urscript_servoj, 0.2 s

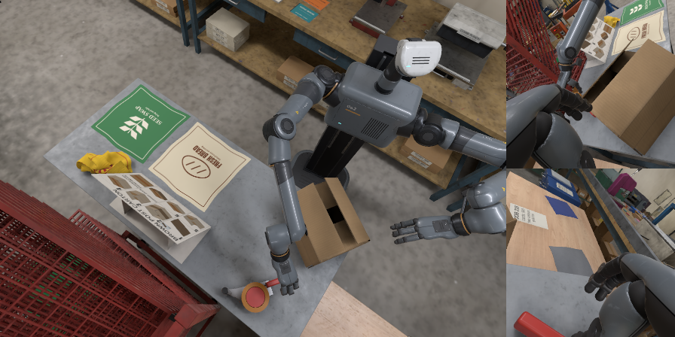R joints 94 33 -103 62 119 -27 -9, 750 -14 154, 6 8 -99, 70 71 10, 55, tips 17 11 124, 27 82 125, 6 82 125, -16 83 121. L joints 21 101 6 120 127 -72 -22, 464 270 371, -1 0 -100, -50 87 0, 96, tips 17 13 122, 29 -106 123, 6 -107 125, -18 -107 121. Torso joints 661. Base. Camera 921 -151 1299, -40 -13 -91, -45 89 7
servoj([1.6365, 0.5763, -1.7921, 1.0739, 2.0720, -0.4738, -0.1522]) # right
rq_move(110) # right
set_thumb([0.017, 0.011, 0.124]) # right
set_index([0.027, 0.082, 0.125]) # right
set_middle([0.006, 0.082, 0.125]) # right
set_ring([-0.016, 0.083, 0.121]) # right
servoj([0.3620, 1.7604, 0.1007, 2.0900, 2.2247, -1.2540, -0.3857]) # left
rq_move(0) # left
set_thumb([0.017, 0.013, 0.122]) # left
set_index([0.029, -0.106, 0.123]) # left
set_middle([0.006, -0.107, 0.125]) # left
set_ring([-0.018, -0.107, 0.121]) # left
set_torso([0.661])
set_base([0.000, 0.000, 0.0000])

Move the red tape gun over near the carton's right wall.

servoj([1.5928, 0.5470, -1.7845, 1.0401, 2.0515, -0.4501, -0.1630]) # right
set_middle([0.006, 0.083, 0.125]) # right
servoj([0.3567, 1.7616, 0.1059, 2.0904, 2.2260, -1.2534, -0.3861]) # left
set_thumb([0.017, 0.012, 0.122]) # left
set_index([0.029, -0.107, 0.123]) # left
set_base([0.000, 0.000, 0.0002])
